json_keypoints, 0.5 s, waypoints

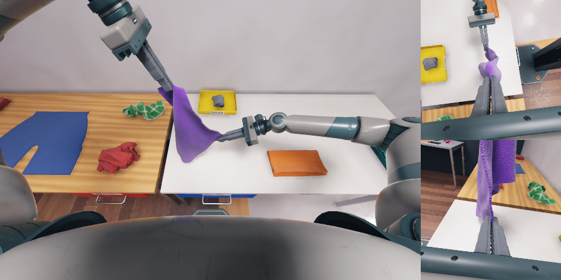R 497 -51 998, 1 89 -46, 100 0 0, 3. L 482 125 1306, 0 -33 -94, -100 0 0, 4. Base. Head 0 57. Camera 126 -1 1566, 54 0 -84, 0 -100 0
{"right": {"points": [496.7, -157.7, 1053.3, 485.9, -51.0, 998.3, 508.8, -51.1, 998.3]}, "left": {"points": [482.0, 165.0, 1418.8, 470.1, 125.1, 1305.6, 493.9, 125.1, 1305.6]}, "base": [0.0, 0.0, 0.000], "head": [0.000, 1.000]}

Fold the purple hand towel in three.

{"right": {"points": [477.2, -225.8, 1123.3, 467.3, -141.1, 1038.3, 487.5, -141.1, 1038.3]}, "left": {"points": [462.3, 176.7, 1371.4, 452.0, 145.2, 1255.6, 472.0, 145.0, 1255.6]}, "base": [0.0, -0.3, 0.000], "head": [-0.001, 0.999]}
